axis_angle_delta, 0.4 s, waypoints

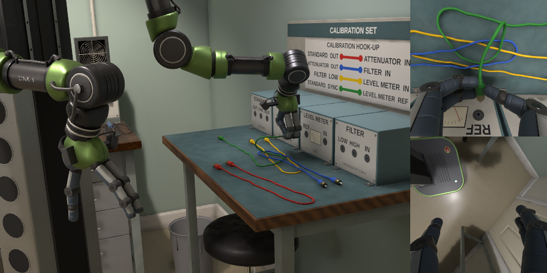R 216 -232 928, 22 -2 -97, 97 -9 23, 126, tips 0 -75 146, 12 74 147, -12 74 147. L 410 472 897, 3 2 -100, -58 81 0, 6, tips 0 15 126, 12 -8 129, -12 -8 130. Base. Camera 707 -903 1257, -37 90 -24, 93 37 -5

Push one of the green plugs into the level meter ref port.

right position: 0.0 0.0 0.0; rotation: -0.78 -0.63 0.04 0.5; index: 0.0 0.0 0.0; middle: 0.0 0.0 0.0
left position: 0.6 0.2 -0.4; rotation: 0.05 -0.02 -1.00 1.7; gripper: 0.0; thumb: 0.0 -1.3 -0.7; index: 0.0 0.9 -0.5; middle: 0.0 1.2 -0.7
base: 0.0 0.0 0.0
